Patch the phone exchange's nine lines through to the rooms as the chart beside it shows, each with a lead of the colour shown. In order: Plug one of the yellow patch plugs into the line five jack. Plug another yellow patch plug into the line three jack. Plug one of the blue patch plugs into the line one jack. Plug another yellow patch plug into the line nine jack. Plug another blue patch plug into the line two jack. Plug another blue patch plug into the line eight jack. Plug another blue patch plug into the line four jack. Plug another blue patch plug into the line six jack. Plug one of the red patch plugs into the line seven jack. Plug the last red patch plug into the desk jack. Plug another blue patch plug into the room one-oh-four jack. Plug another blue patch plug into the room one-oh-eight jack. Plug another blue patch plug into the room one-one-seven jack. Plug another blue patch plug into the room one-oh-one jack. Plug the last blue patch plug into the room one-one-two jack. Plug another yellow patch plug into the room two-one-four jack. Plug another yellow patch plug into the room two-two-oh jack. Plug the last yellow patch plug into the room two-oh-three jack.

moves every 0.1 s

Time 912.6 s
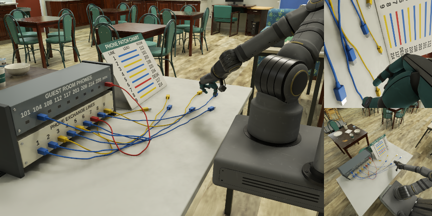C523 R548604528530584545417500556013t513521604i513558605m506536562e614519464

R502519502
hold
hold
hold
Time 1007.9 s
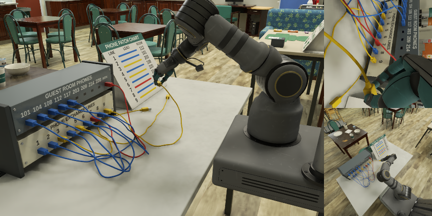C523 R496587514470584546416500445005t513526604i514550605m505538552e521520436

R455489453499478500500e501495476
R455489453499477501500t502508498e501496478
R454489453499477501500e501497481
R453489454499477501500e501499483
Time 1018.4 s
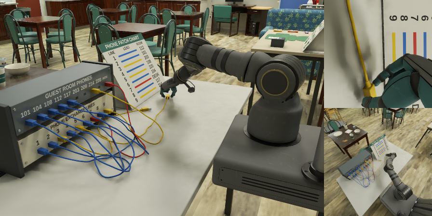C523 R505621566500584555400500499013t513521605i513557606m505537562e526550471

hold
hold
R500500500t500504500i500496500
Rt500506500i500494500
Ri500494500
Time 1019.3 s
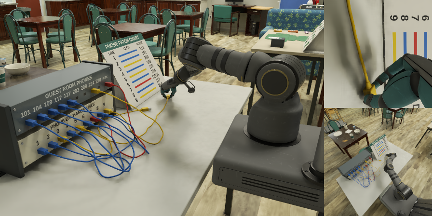C523 R505621566500584555400500499005t513526604i513551606m505537562e526550471

Rt501511497i501491497
Ri501491497m500500497
Rm500500497
hold
Rm500500497
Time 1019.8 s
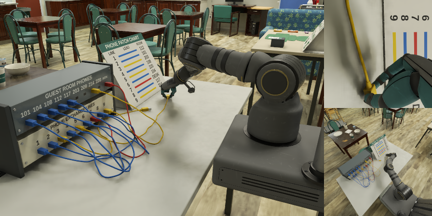C523 R505621566500584555400500499005t513527604i513551605m506537557e526550471

hold
hold
R500492499500499500500m500500498
R500483497500498500500
R499469493500494500500
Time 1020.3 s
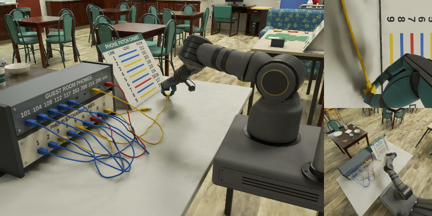C523 R505618566499584555400500498005t513527604i513551605m506537554e526549471

R498459489500489500500m500501498e498480493
R495450481500484500500e498474490
R492446473500480500500e497472487
R486450462500478500500e495470481
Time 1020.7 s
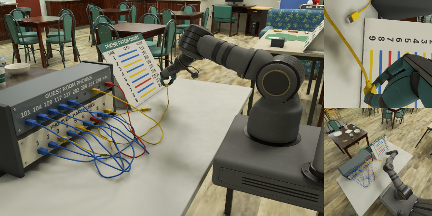C523 R503602559489583554402500480005t513527604i513551605m506538552e525541468

R481457454499477500500e493472476
R475468446499476500500e491475471
R472476442499476500500e490478468
R470482440500476500500e490481467
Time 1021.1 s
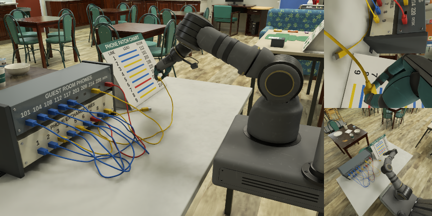C523 R495591542475583549411500455005t513527604i513551605m506538552e522532459

R469485439499477500500e491483466
R469486439499477500500e493485467
R469487439499476500500e495486467
R469486439499476500500e496488468
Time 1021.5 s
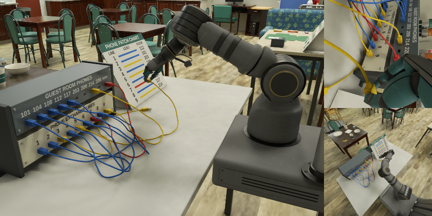C523 R484587521464583541425500434005t513527604i513551605m506538552e520527447

R468486439500476500500
R468486440500476500500
R466487441499477500500
R460491447499477500500e498498480
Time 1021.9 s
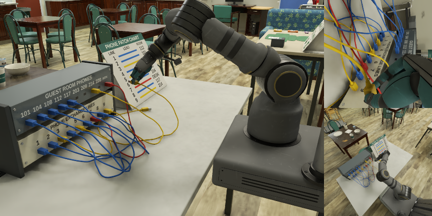C523 R473582501454583530445500416005t513527604i513551605m506538552e519523437

R454496456499477500500e494508490
R452503474499479500500
R455509491499483500500
R465511503500488501500
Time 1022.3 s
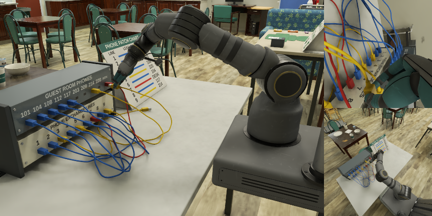C523 R458583492449584519466500406005t513527604i513551605m506538552e517527437

R475510507500493501500
R486506506
R493502504
hold
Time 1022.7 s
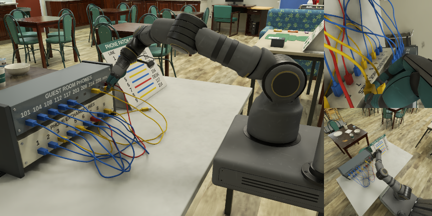C523 R453585494448584516470500405005t513527604i513551605m506538552e516531443

hold
hold
R497500503499501500500
R493500505498502499500
R491500506498502499500
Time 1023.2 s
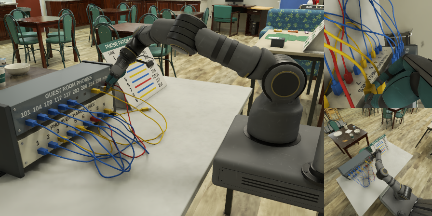C523 R452585495448584516469499405005t513527604i513551605m506538552e516532444

R490499505
R491500505
R492500504
R494500504
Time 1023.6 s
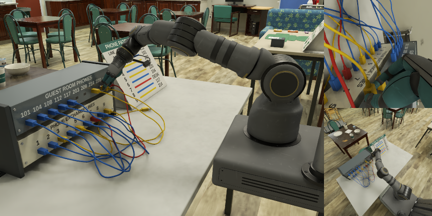C523 R449586496449584516468498405005t513527604i513551605m506538552e516534447

hold
hold
hold
hold
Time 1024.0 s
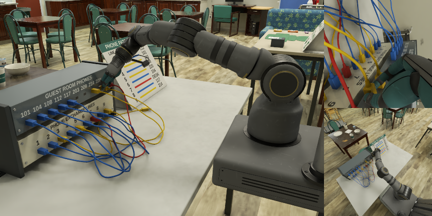C523 R448586496449584516468498405005t514527604i513551605m506538552e516535448

hold
hold
R498499502t501517494i503483493m500499501
Rt502527488i505474487
Rt503530485i506471484
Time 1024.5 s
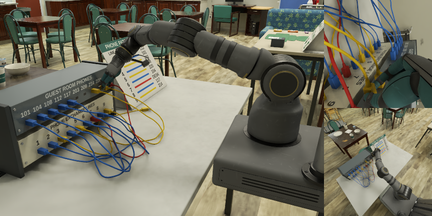C523 R448585497449584516468498405004t514528604i513550605m506537553e516535448

hold
Ri506471484
Rm500501499
hold
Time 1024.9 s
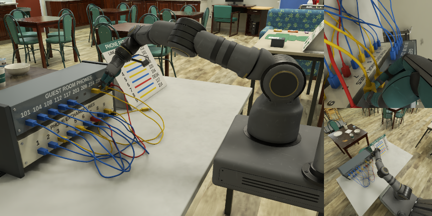C523 R448585497449584516468498405003t514529604i513550605m506537553e516535448

hold
R497501502
R496501503
R496501504
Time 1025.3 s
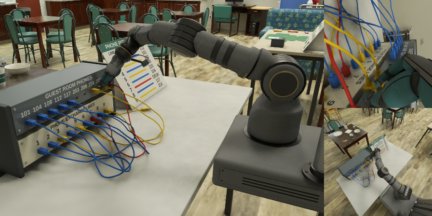C523 R448585497449584516468498405003t515529604i513551605m506538552e516535449

R495501504
R495501504
R494501505t501528486i506470484
R494502505
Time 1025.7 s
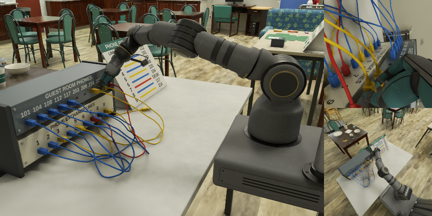C523 R447585497449585515468498405003t515529604i514551605m506538552e517536450

R494502505
R494502505
R494502505
R495501504
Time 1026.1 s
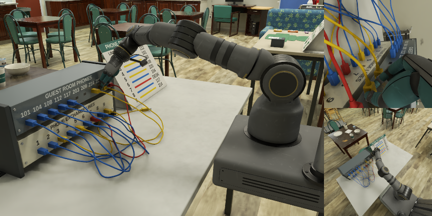C523 R446585498449585515468498405003t515529604i514551605m506538552e517536451

hold
hold
Rt500527487
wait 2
R499500502t499514495i502483494
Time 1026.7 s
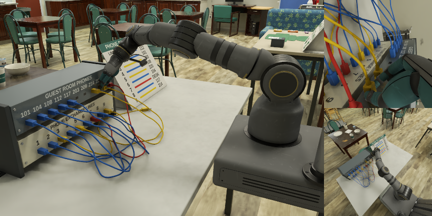C523 R446585498449584515468498405003t515529604i514551605m506538552e517537451

R502499500t501500500i500499500
R502497499t500499500i500501500
R503494499t500499500i501501500
R506485498t500498499i501501499e500493492
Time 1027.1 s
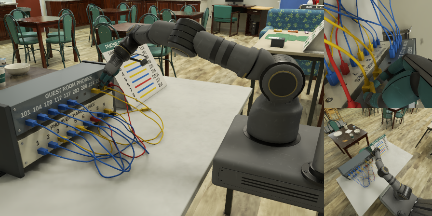C523 R447584498448584516468498405007t515527604i513554606m506538552e517535450

R511477495500502500500t500498500i500502500
R518476491500507500500t499494500i500504499m500499504
R524480487500514500500t498495501i499503500m500499505
R528488487500519500500m500500505
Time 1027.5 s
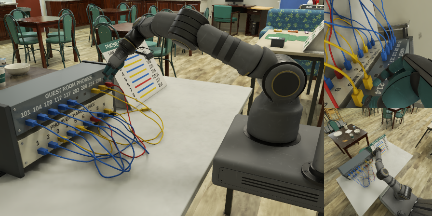C523 R452577495450584521459498409012t514522604i513557605m506537556e517529442

R528494490500522500500m500500505
R527500497500523500500t499499500m500500502e508481463
R525503503500524499500m499500502e507487469
R523506508500524499500m499500502e505492475
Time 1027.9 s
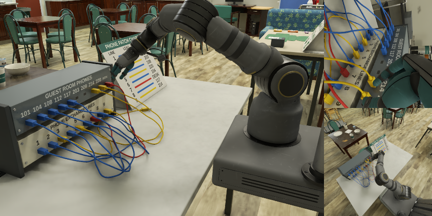C523 R461577494457584533437498423014t513521604i513558605m505537560e520521429

R521507512500524499500e504494480
R518509515500524500500e502497484
R516510517500524500500m500500501e501500486
R514510518500524500500
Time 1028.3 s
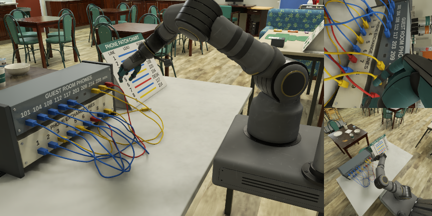C523 R468580499468584544418498443014t513521604i513558605m505537561e521519423

R513510519500524500500m500500501
R512510520500524500500
R512511521500524500500
R512511521500524499500
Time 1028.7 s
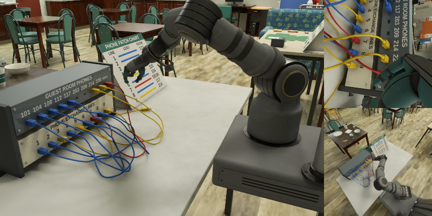C523 R472584506481584550406498467014t513521604i513558605m505537562e520520420

R511511520500524499500
R511511520501524500500e494511492
R511511521501524500500e493513493
R511510521501524500500
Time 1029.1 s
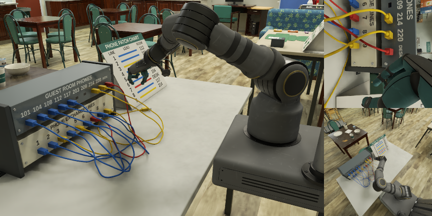C523 R476587513495584554400499494014t513521604i513558605m505537562e519524418

R511510521500524500500
R511510521500524500500
R511511521500524500500
R511511522500524500500
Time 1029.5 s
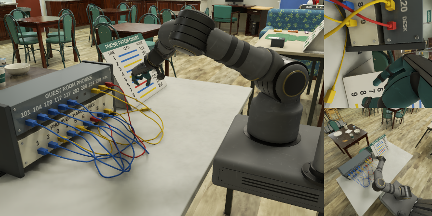C523 R480591519510584553402499521014t513521604i513558605m505537562e517527418

R511512522500524499500
R511512522500524499500
R510513521500524500500
R510514520501524500500
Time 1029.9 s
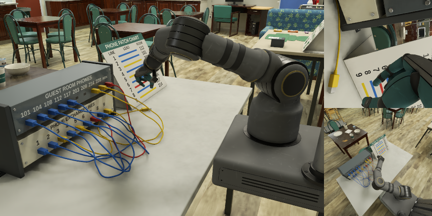C523 R484595526525584547412500547014t513521604i513558605m505537562e515531421

R510515520501524500500
R509517519501524500500
R508518518500524500500
R506520515500524500500
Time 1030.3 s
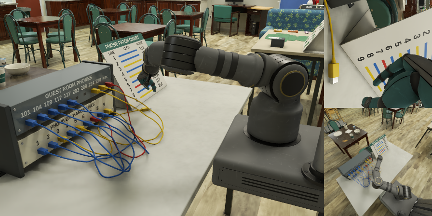C523 R488601532537584539428500569014t513521604i513558605m505537562e511541423

R505522512500524500500
R504522508500522500500
R502520505501519500500
R501516503501515500500
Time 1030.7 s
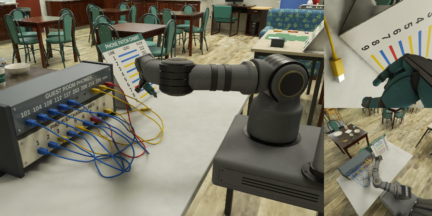C523 R489608534546584529446500584014t513521604i513558605m505537562e509555426

R500512501501511500500
hold
hold
hold
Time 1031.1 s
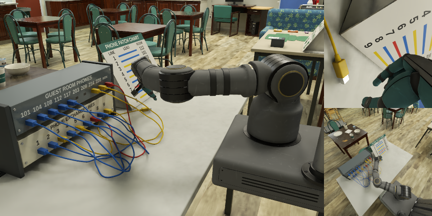C523 R489610534548584526453499588014t513521604i513558605m505537562e509560428

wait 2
R495504498499500501500e500505501
R489508496
R482513493
R478517492
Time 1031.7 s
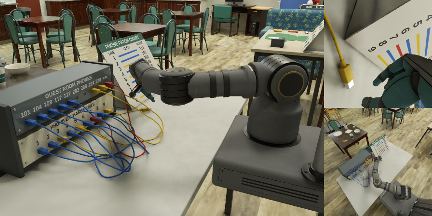C523 R486612533547584526453500588014t513521604i513558605m505537562e510562428

R478520492
R482521493
R489518496
R494515498499500500500
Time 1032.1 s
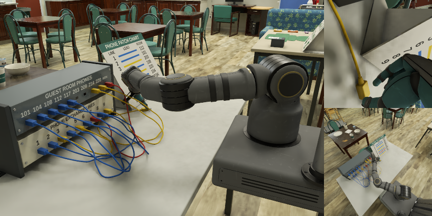C523 R480619531548584526453500588014t513521604i513558605m505537562e510567429

hold
hold
R500501500
hold
hold
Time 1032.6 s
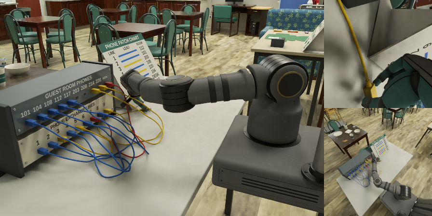C523 R479621530548584525453501588014t513521604i513558605m505537562e510568430

Rt500504500i500495500
hold
Rt499504500i500494500
Rt499504500i500494500
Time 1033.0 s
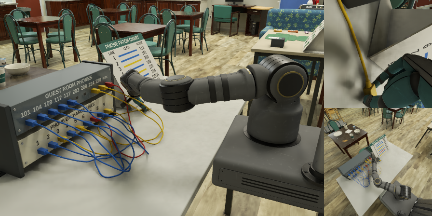C523 R479621530548584525453501588007t513525604i513552606m505537562e510568430

Rt500504500i501494500
Rt500501500i500497499
Rt501505499i501494498m500500499
Rt501509497i501490496m500500497
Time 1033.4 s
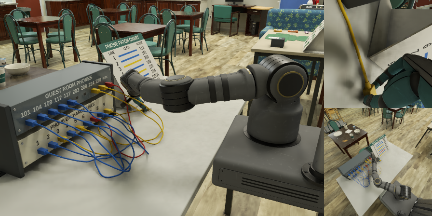C523 R479621530548584525453501588006t513525605i513550606m505537562e510568430

Rt501510497
Rt501511497i502490497m500500497
Rm500500497
hold
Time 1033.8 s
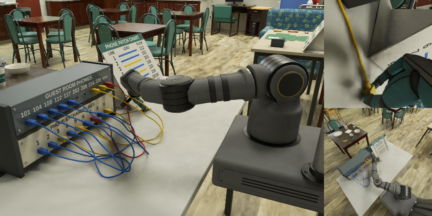C523 R479621530548584525453501588005t513526604i514550606m505537558e510568430

Rm500500497
hold
R501499501
R505494503m500500498
R510487506
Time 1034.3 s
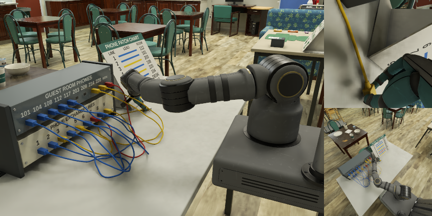C523 R480621531548584525453501588005t513526604i514550606m505537555e510568430

R517476508500498500500e498486495
R522467508500495500500m500500498
R523462504500489500500
R521460499500483500500
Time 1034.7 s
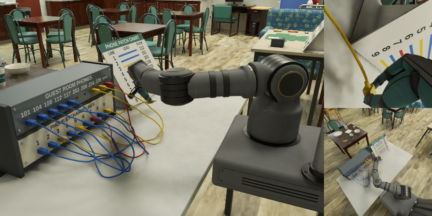C523 R485611533546584528448500585005t513526604i514550606m505537553e509560427

R518461494500479500500
R516463490501477500500e509436485
R513465485501476499500e515435486
R510467480501476499500e520438487
